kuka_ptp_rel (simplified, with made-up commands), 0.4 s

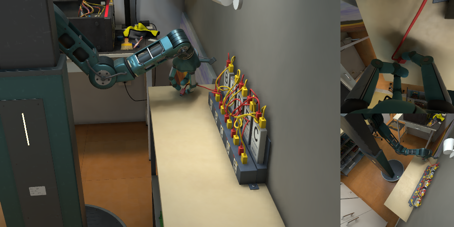R joints 88 31 87 41 -87 142, 203 -492 29, 22 1 -97, -78 60 -17, 23, tips 0 16 118, 19 11 153, -18 11 153. Torso joints 570. Base. Camera -1195 -284 688, 87 -10 -48, -11 -99 0

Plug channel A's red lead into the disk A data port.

GRIP(0.0)
SET_index({index_x -26.9, index_y -15.9, index_z -16.8})
SET_middle({middle_x 27.4, middle_y -16.2, middle_z -16.8})
